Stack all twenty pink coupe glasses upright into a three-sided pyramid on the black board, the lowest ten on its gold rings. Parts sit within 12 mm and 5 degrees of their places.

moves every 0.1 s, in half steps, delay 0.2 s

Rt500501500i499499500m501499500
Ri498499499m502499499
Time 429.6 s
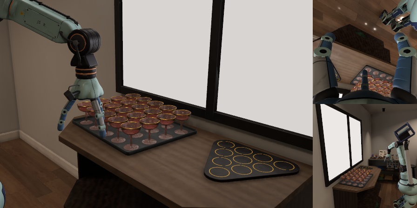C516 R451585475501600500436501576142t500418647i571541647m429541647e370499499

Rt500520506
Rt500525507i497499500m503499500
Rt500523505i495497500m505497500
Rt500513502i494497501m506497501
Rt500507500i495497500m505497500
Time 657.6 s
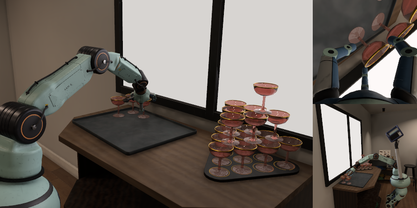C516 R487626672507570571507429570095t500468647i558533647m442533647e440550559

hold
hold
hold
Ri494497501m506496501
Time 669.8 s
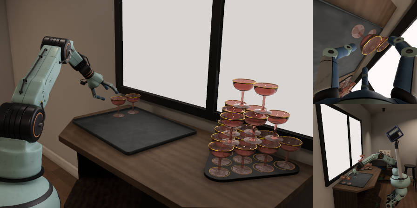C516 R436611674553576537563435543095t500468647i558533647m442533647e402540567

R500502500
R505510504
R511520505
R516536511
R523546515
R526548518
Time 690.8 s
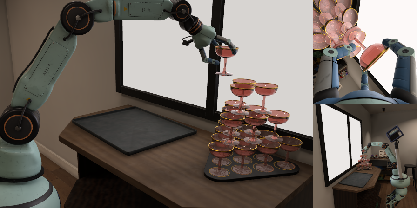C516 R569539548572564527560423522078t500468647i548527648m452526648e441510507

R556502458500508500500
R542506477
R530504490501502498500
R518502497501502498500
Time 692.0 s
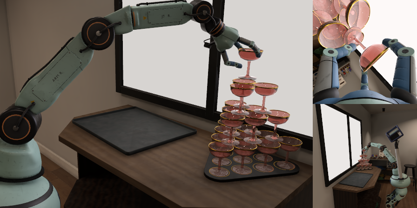C516 R583540538574564523561423519078t500468647i548527648m452526648e455520506

R512520503
R510520503
R506518502
R504512501
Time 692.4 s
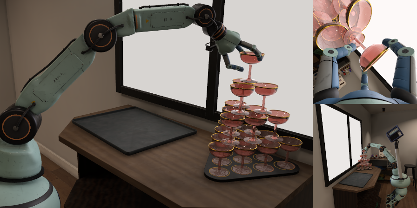C516 R586544539574564523561423519078t500468647i548527648m452526648e456521506

R502506501
hold
hold
Ri506504500m494503500
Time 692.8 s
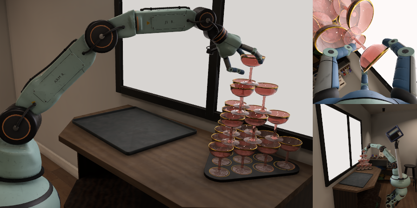C516 R586546539574564523561423519079t500468647i548527648m452526648e456522506

hold
Ri506504499m494504499
Ri506503499m494504499
Ri505503499m495504499
hold
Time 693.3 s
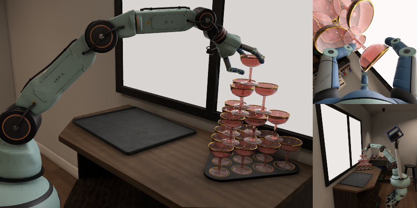C516 R586546539574564523561423519088t500468647i554531647m446530647e456522506

hold
hold
Ri501501500m499501500
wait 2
R490498497t500471500i495497500m505498500
R477492493t500459500i505503500m494503500
R464472489t500455500i514508500m486508500
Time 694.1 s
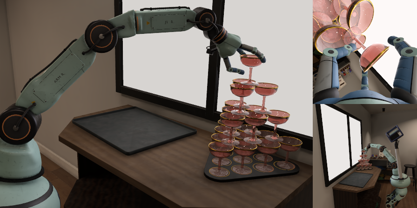C516 R586546539574564523561423519095t500467647i558534647m442533647e456521506

R454454486t500474499
R446446484i509505499
R439448482t500497499
R426464476
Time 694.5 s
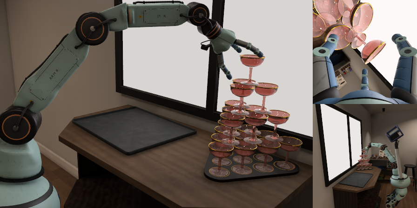C516 R578539537574563523560423519142t500420647i571541647m429541647e446512504

R412484472
R407500470
R406510472
R416516475
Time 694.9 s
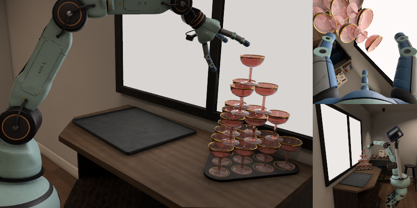C516 R560532531574563523560422518142t500418647i571541646m428541647e426501501

R431516480
R452512486
R472506490
R489504495
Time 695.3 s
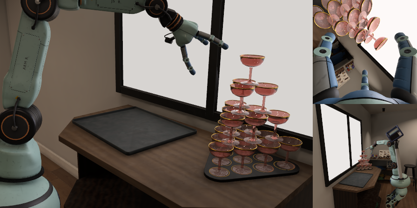C516 R543535526574563523560422518142t500418647i571541646m428541647e410497498

hold
hold
R500500500
hold
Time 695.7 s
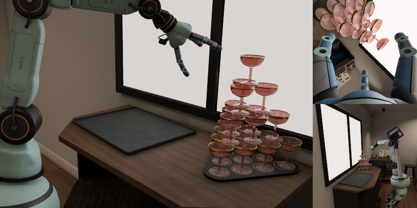C516 R541536525574563523561423519142t500418647i571541646m428541647e409496498

hold
hold
hold
hold
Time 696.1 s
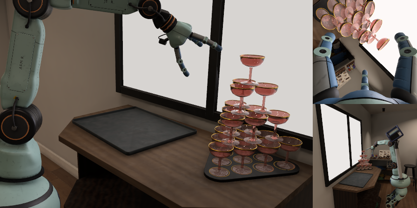C516 R541536525574564523561423519142t500418647i571541646m428541647e409496498

hold
hold
hold
hold
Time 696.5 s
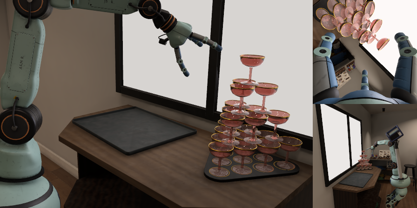C516 R541536525574564523561423519142t500418647i571541646m428541647e409496498

done
